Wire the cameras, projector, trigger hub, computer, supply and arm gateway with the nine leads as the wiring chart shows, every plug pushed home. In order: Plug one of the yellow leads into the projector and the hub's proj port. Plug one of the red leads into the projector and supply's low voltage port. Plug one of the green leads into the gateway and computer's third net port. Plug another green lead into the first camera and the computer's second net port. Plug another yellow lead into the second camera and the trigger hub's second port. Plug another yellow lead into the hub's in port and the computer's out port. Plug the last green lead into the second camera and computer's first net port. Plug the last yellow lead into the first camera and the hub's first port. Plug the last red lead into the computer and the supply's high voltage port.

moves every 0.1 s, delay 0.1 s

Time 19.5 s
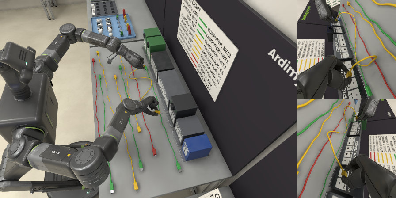C551 R508702392571570492511500599003t516534624i516559625m506545563r489543556l478542551e451644300 L489701480561571536450500586003t516466624i517441625m507455562r490457556l478458551e377662513

R509510503501482500500 L515510481500516500500
R509508502501485500500e500495506 L512509486500514500500
R508506502501487499500e503507501 L510507490500512500500
R510507502501490499500e506517499 L510508492500509500500
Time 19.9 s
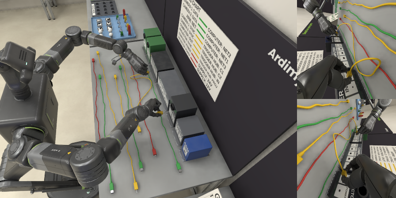C551 R512706394570571509487500599003t516534624i516559625m506545563r489543556l478542551e451642301 L495706472567571522470500595003t516466624i517441625m507455562r490457556l478458551e384665511

R511513503500494500500e509524501 L513513494500505500500
R511512502e509519504 L513512496
R506508501500499500500 L508507498
R501501500
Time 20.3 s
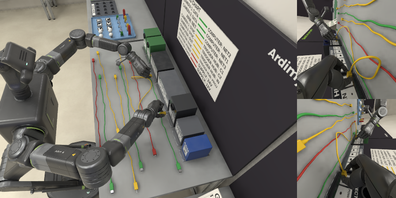C551 R517710396569571516478500598003t516534624i516559625m506545563r489543556l478542551e454648302 L500710469569571516478500597003t516466624i517441625m507455562r490457556l478458551e390669508

hold
hold
hold
hold
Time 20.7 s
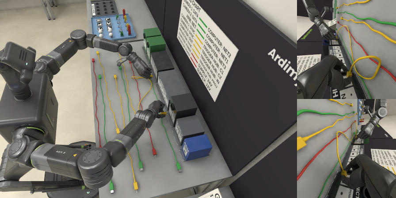C551 R517711396569570516478499597003t516534624i516559625m506545563r489543556l478542551e454649302 L500711469569571516478500597003t516466624i517441625m507455562r490457556l478458551e390669508

L500499499
R499499500
hold
R499499500
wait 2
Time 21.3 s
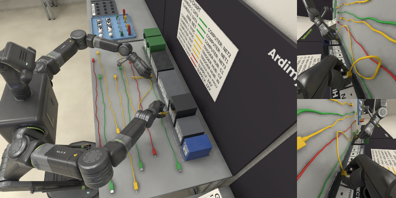C551 R517711396569570516478499597003t516534624i516559625m506545563r489543556l478542551e454649302 L501711470569571516478500597003t516466624i517441625m507455562r490457556l478458551e390669508

hold
R500499499499500500500 L501499501500503499500t504483494
R501499498499500501500 L504499502501505499500
R504499499 L506500502501505499500
R506499500 L507499500
R505499502 L506498498
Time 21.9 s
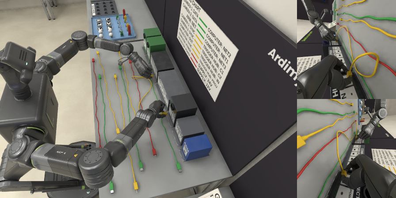C551 R518711396568571515478500597003t516534624i516559625m506545563r489543556l478542551e454651302 L502711470570570513482500598003t517466624i517441625m507455562r490457556l478458551e392671507

R502498503 L504498497
R501498499 L501498501t500484495
R502499494 L500499506
R503500495 L502500505
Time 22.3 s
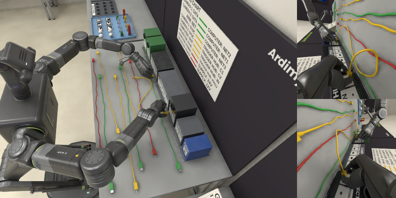C551 R520711397568571516478500597003t516534624i516559625m506545563r489543556l478542551e455652303 L503711470570570512483500599003t519466624i517441625m507455562r490457556l478458551e393671507

R503499500 L504500501
R502499502
L504499500
hold
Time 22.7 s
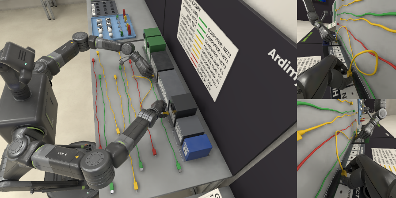C551 R520711396568571516477500597003t516534624i517559625m506545563r489543556l478542551e455654302 L503711470570570512483500599003t519466624i517441625m507455562r490457556l478458551e394672506

Lt497484495
hold
L502499501
L501499501
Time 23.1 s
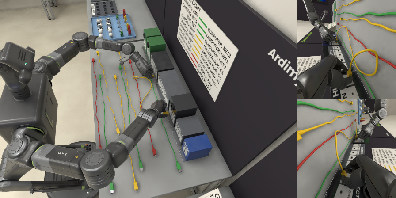C551 R520711396568571516478500597003t516534624i517559625m506545563r489543556l478542551e455654302 L504711470570571512483500599003t520466624i517440625m507455562r490457556l478458551e394672506

L500499499
L501500497
L502498496
R501499499 L502496497
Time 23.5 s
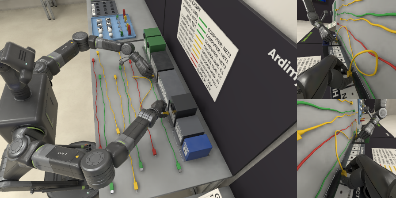C551 R520711396568571516478500597003t516534624i517559625m506545563r489543556l478542551e455654302 L503711470570570513483500598003t519466624i517441625m507455562r490457556l478458551e393672507

L501495501t497484494
L500496505
L499499506
L500501505
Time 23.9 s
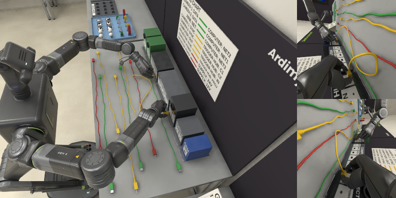C551 R520711396568571516478500597003t516534624i517559625m506545563r489543556l478542551e455654302 L503710470570570513483500599003t518466624i517441625m507455562r490457556l478458551e393672507

L501503503e500499500
L502503501
L502503499
L503502495
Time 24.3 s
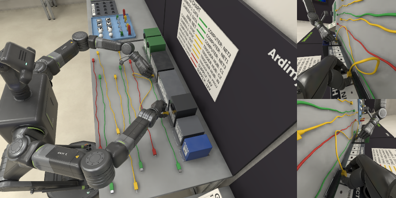C551 R520711396568571516477500597003t516534624i516559625m506545563r489543556l478542551e455654302 L503711471570570512483500599003t515466624i517441625m507455562r490457556l478458551e393671507

L504500495
L503496498
L503495501
L504496502
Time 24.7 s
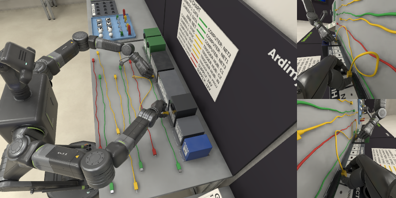C551 R520711396568571516478500597003t516534624i516559625m506545563r489543556l478542551e455654303 L503711470570570513483500599003t516466624i517441625m507455562r490457556l478458551e394671507

hold
hold
hold
R502500499t502520493i503480492
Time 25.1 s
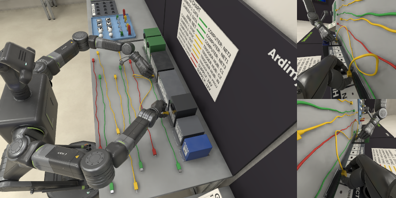C551 R520711396568571516478500597003t516534624i516559625m506545563r489543556l478542551e455654303 L504711470570571512483500599003t516466624i517441625m507455562r490457556l478458551e394671506

R503500500t503530486i505470485m500500501r500500501
R505500499500499500500t504533485i506468484
R507499499500497500500i505468483
R509499498500496500500r500500499
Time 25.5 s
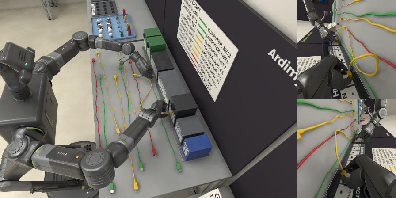C551 R520711397568571516477500597002t517535624i516559625m506545563r490543556l478542551e455655303 L503710470570570512483500599003t516466624i517441625m507455562r490457556l478458551e394671506

R508500498500495500500m500501499
R508499498500496499500
R509500497501497499500 L504500501
R510500498501498499500
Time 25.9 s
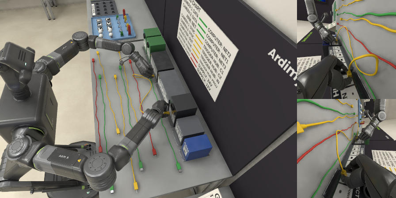C551 R522711397567572520471500596002t518535624i516559625m506545563r490543556l478542551e456660302 L503710470570570512483500599003t516466624i517441625m507455562r490457556l478458551e394671506

R510500498t500532484
R510500498500500499500
R511500498
R510501499
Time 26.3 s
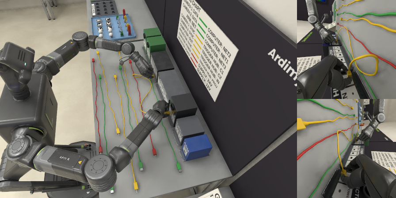C551 R523711397566571522469500595002t519536624i516560625m506546562r490543556l478542551e457663302 L504710470570570512483500599003t516466624i517441625m507455562r490457556l478458551e394671506

R509500499
Rt499531485
hold
hold
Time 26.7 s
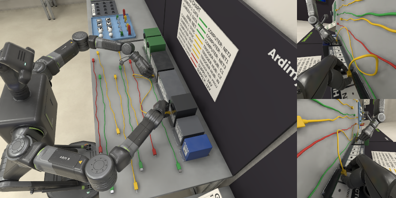C551 R523711397566572522468500595002t519536624i516559625m506546562r490543556l478542551e457663302 L503710470570570512483500599003t516466624i517441625m507455562r490457556l478458551e394671506

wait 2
L502501501
Rt497531485i506467482 L501501500
Rt501532484i506468483 L498501500
R509500498 L495500499
L493499498
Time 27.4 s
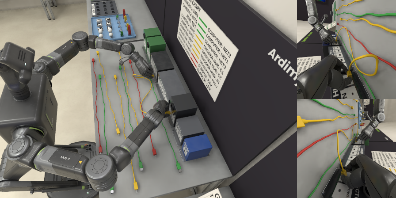C551 R523711397566572522468500595002t519536624i516559625m506546562r490543556l478542551e457663302 L503711470570570513483500599003t515466624i517441625m507455562r490457556l478458551e393671507

L493500497t503484495
L496500498
hold
hold
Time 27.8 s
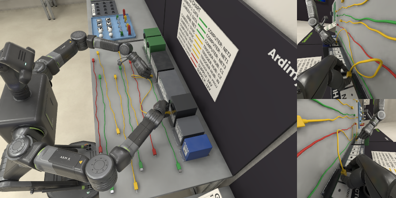C551 R523711397566572522468500595002t520536624i516560625m506546562r490543556l478542551e457663302 L500711470570570513483500598003t514466624i517441625m507455562r490457556l478458551e391671508

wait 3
L502500500
Lt505484495
hold
hold
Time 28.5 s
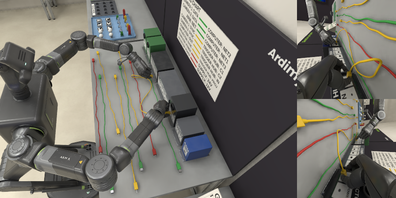C551 R523711397566572522468500595002t520536624i516560625m506546562r490543556l478542551e457663302 L501711470570570513483500598003t515466624i517441625m507455562r490457556l478458551e391671508

hold
hold
L503501500500497499500
L504502499500495497500
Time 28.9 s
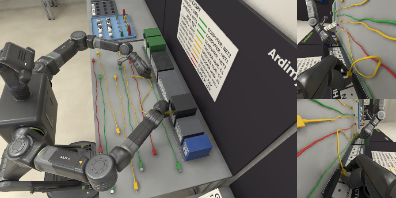C551 R523711397566572522468500595002t520536624i516560625m506546562r490543556l478542551e457663302 L500711470570570513483500598003t517466624i517441625m507455562r490457556l478458551e391671508

L505502499501493495500
L505501499501494495500
L507500500501496496500
L508500500
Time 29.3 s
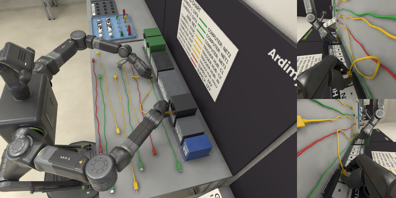C551 R523711397566572522468500595002t520536624i516560625m506546562r490543556l478542551e457663302 L502711470573566518475500597003t517466624i517441625m507455562r490457556l478458551e390670508

L508500498t501483494
hold
L504500502
L503501506
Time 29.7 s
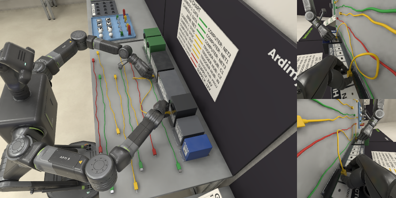C551 R523711397566572522468500595002t520536624i516560625m506546562r490543556l478542551e457663302 L504711470573565520474500597003t519466624i517441625m507455562r490457556l478458551e392670508

L505501505t498484495e502499499
L507501502
hold
L507500502
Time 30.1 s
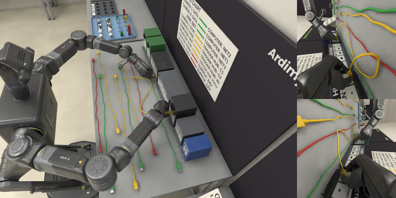C551 R523711397566572522468500595002t520536624i516560625m506546562r490543556l478542551e457663302 L504711470573565519474500597003t518466624i517441625m507455562r490457556l478458551e392670507

hold
hold
hold
L505501502t497485495
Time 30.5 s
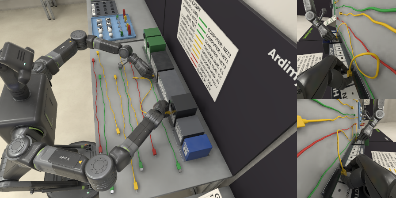C551 R523711397566571522468500595002t520536624i516560625m506546562r490543556l478542551e457663302 L504711470573565519474500597003t519466624i517441625m507455562r490457556l478458551e392670507

L503501502
L504502500
L505501498
L505499498
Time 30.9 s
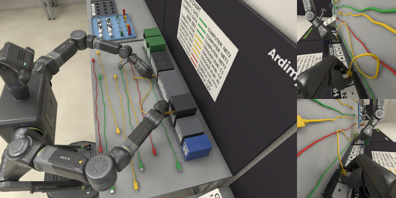C551 R523711397566572522468500595002t520536624i516560625m506546562r490543556l478542551e457663302 L504711470573565520474500597003t518466624i517441625m507455562r490457556l478458551e392670508

L504497500
L503497504t496485495i502517494
L503499506
L503501507
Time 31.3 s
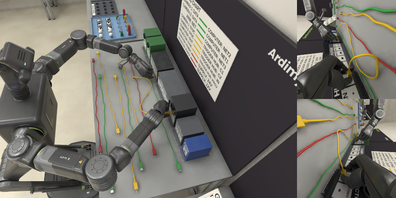C551 R523711397566572522468500595002t520536624i516560625m506546562r490543556l478542551e457663302 L504710470573565520474500597003t518466624i516440625m507455562r490457556l478458551e392669507

L503504506
L504505504
L505506501
L507504498
